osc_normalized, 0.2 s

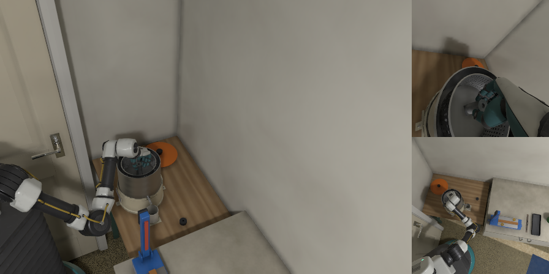R 478 -398 226, -6 -3 -100, 100 -2 -6, 18, tips 16 30 124, 21 62 126, 4 64 126, -12 57 122, -28 59 110. Base. Camera -490 -912 1390, 73 16 -67, 28 -96 8

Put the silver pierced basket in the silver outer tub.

[0.002, 0.001, -0.014, 0.000, 0.000, 0.000, 0.93, 0.000, 0.000, 0.000, 0.000, 0.000, 0.000, 0.000, 0.000, 0.000, 0.000, 0.000, 0.000, 0.000, 0.000, 0.000, 0.000, 0.000, 0.000]
